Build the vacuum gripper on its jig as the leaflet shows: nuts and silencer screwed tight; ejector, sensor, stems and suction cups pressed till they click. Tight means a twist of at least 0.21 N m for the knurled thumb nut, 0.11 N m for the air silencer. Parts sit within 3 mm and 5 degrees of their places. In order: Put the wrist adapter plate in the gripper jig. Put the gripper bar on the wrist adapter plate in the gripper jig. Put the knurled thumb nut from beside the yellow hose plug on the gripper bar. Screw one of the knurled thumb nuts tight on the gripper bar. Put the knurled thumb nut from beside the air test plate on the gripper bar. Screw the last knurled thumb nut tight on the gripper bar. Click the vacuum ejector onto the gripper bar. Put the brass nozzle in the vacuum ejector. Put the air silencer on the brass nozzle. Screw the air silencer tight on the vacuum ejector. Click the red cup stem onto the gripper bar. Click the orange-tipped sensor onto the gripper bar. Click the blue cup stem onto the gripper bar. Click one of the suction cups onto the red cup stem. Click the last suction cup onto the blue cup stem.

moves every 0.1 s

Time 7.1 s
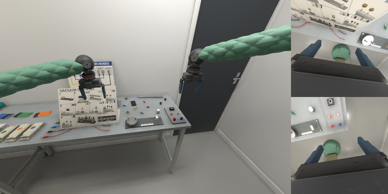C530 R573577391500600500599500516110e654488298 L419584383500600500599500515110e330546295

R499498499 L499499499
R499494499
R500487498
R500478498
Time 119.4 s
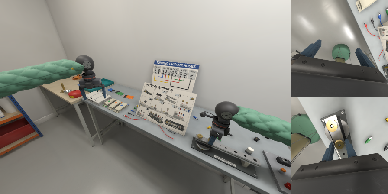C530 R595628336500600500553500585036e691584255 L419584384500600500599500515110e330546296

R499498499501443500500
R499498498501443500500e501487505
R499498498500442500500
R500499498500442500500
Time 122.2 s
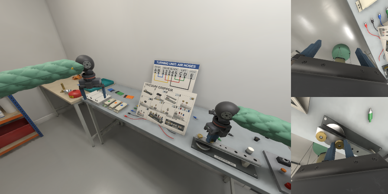C530 R595628336500600500599500515027e691585255 L419584384500600500599500515110e330546296

R500499498500559500500
R500499498500559500500
R500499498500559500500e500492506
R500499498500558500500
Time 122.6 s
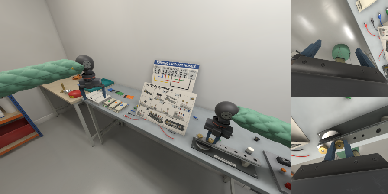C530 R595628336500600500577500436027e691587255 L419584384500600500599500515110e330546296

R500499498500558500500
R500499498500559500500e500494506
R500499498500542500500
R500499498500521500500
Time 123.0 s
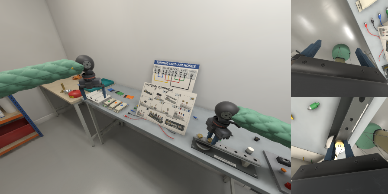C530 R595628336500600500508500400027e690588255 L419584384500600500599500515110e330546296

hold
hold
R499499498500501500514
hold
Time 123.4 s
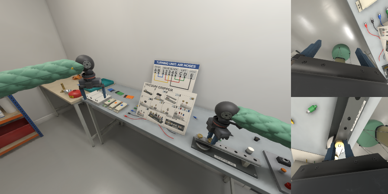C530 R595628336500600500499500400030e690588255 L419584384500600500599500515110e330546296

R499498498
R500497499500500500500
R500498499
hold
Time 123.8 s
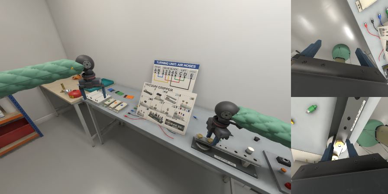C530 R595628336500600500499500400040e690588255 L419584384500600500599500515110e330546296

hold
R500498498
hold
hold
R499494498
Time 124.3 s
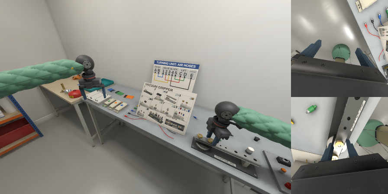C530 R595628336500600500498500400040e690589255 L419584384500600500599500515110e330546296

R500488498500500500506
R505485497500499500500
R513486496500497500500
R523490493500489500500
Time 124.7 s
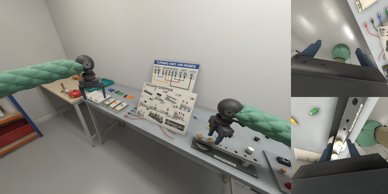C530 R596624335500600500499500400046e690593252 L419584384500600500599500515110e330546296

R532492490500479500500
R537495489500471500500
R540497488500466499500
R542499488500461499500e493521466
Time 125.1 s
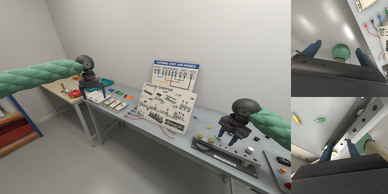C530 R612621331499600500537500407046e685610238 L419584384500600500599500515110e330546296

R544500488500459499500e493516466
R545502488500457499500e493512467
R543503488500457499500e494509469
R542503488500456499500e495504472
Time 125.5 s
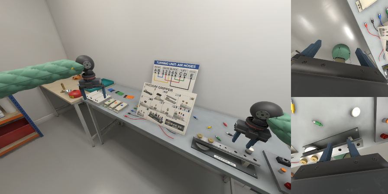C530 R630623327499600500582500443046e681618223 L419584384500600500599500515110e330546296

R543502488500455499500e496501473
R544502489500456499500e497499474
R544502489500455499500e498496475
R543503488500455499500e498494476
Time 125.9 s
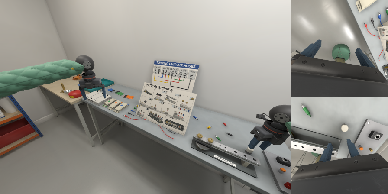C530 R648624322500600500600500502046e678620210 L419584384500600500599500515110e330547296

R543503488500455499500e499492478
R543503488500456500500e500490479
R544504488500459500500
R543505489500466499500
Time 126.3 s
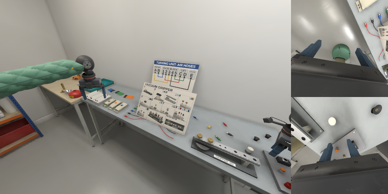C530 R663626318499600500584501555046e677617200 L419584384500600500599500515110e330547296

R538507489500473499500
R529507492501480499500
R520506494501486499500
R514503495500491499500
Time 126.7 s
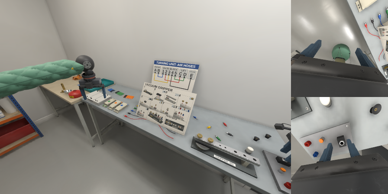C530 R678629314500600500559500580046e676616195 L419584384500600500599500515110e330547297

R509502496500495500500
R505502498500498500500
R502501499
hold
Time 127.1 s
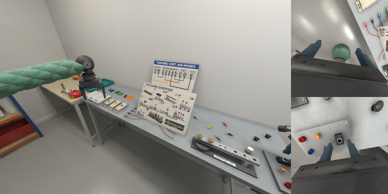C530 R681631313500600500554500584046e675615194 L419584384500600500599500515110e330547297

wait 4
R498498499
hold
R499498499
hold
hold
hold
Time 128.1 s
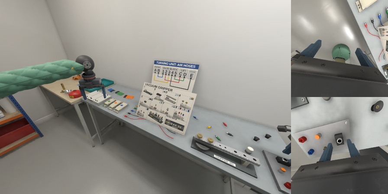C530 R681631313500600500554500584046e675615194 L419584384500600500599500515110e330547297

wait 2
R499504499
R498511499
R499518498
R499519499
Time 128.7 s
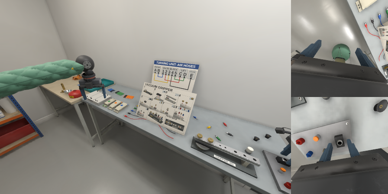C530 R681634314500600500554500584046e675616193 L419584384500600500599500515110e330547297

R499516499
R499510499
hold
R500500499
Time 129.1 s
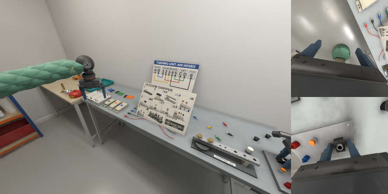C530 R681641313500600500554500584046e674617191 L419584384500600500599500515110e330547297

hold
R499498499500500500460
R499498499500500500460
R499498499500500500460
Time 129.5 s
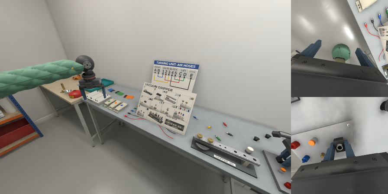C530 R681641314500600500554500584030e674617192 L419584384500600500599500515110e330547297

R500498499500500500470
hold
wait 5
R499492499
R498486499
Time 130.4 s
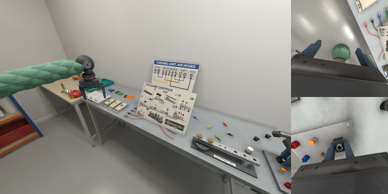C530 R681641313500600500554501584027e674617192 L419584384500600500599500515110e330547297

R493480500e506493507
R486477501
R475476503
R465478506
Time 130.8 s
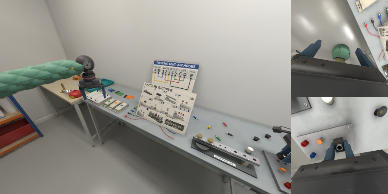C530 R677633314500600500554500584027e676616194 L419584384500600500599500515110e330547297

R456480507
R451482508
R447484509e512490526
R442486510
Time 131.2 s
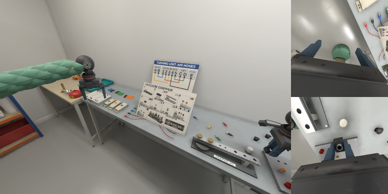C530 R657625318500600500554500584027e679614202 L419584384500600500599500515110e330547297

R440487510
R439488510
R438490510
R440492510e516471546
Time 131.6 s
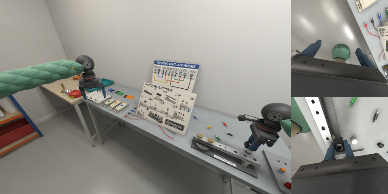C530 R635621322501600500554500584027e684608216 L419584384500600500599500515110e330546296

R445496509e515468545
R454501507e512470540
R465504505e509476531
R475505503
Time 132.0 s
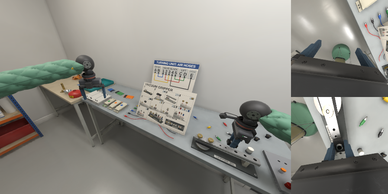C530 R613621326500600499554500584027e690597231 L419584384500600500599500515110e330546296

R483504502
R487503502
R492502501
R496502500
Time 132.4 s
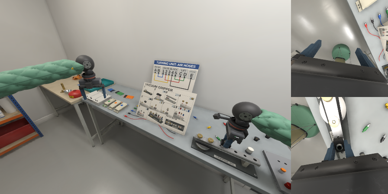C530 R608623328500600500554500584027e691593236 L419584384500600500599500515110e330546296

hold
hold
hold
hold
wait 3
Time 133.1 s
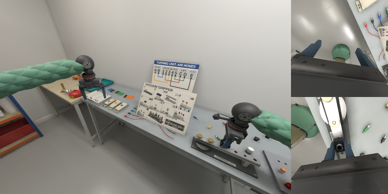C530 R608624328500600500554500584027e691593236 L419584384500600500599500515110e330546296

R499499499501501500500
R499501499
R500502499
R500503499
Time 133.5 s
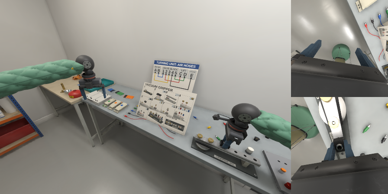C530 R608625328500600500555500584027e690594235 L419584384500600500599500515110e330546296

R499503499
R499503499
R499503499
R500502498
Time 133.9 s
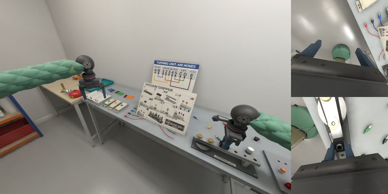C530 R608627328500600500555500584027e690594235 L419584384500600500599500515110e330546296

hold
hold
hold
R499501499
R499504499
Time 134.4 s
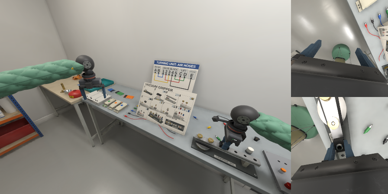C530 R608628328500600501555500584027e690594234 L419584384500600500599500515110e330546296

R499506499
R500507499
R500508499
hold
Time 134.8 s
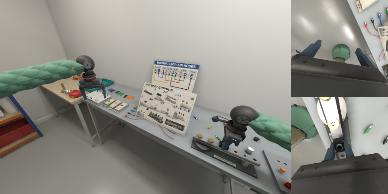C530 R608628328500600500555500584028e691594235 L420584384500600500599500515110e331547297

R500504498
R500500498
R500498498
R500496499
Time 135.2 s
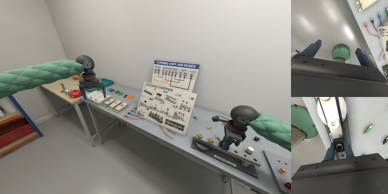C530 R608628328500600500555500584027e690594234 L419584384500600500599500515110e330546296

hold
R500495499
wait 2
R500496498500500499513
R500497498
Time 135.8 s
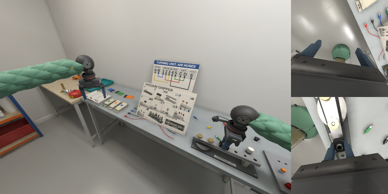C530 R608628328500600500555500584027e690594234 L419584384500600500599500515110e330546296

R500497499500500500500
hold
hold
R499499499
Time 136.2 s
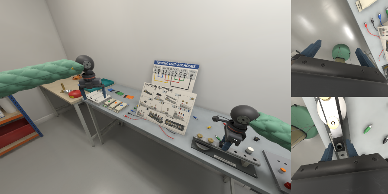C530 R608627328500600500555500584040e690594235 L419584384500600500599500515110e330546296

hold
hold
hold
R499491498
